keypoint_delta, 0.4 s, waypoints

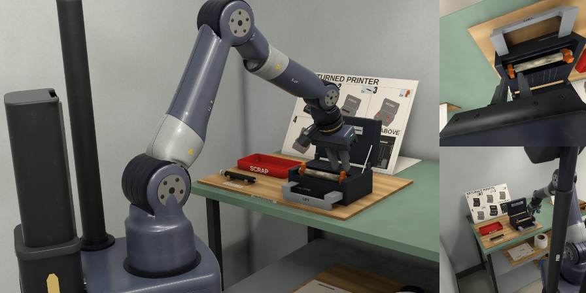R 290 495 1581, 27 91 31, -74 -1 68, 23. Base. Camera 608, -1 26 97, 100 5 0

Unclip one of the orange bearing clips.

R507519507500500498500500498 B500500500
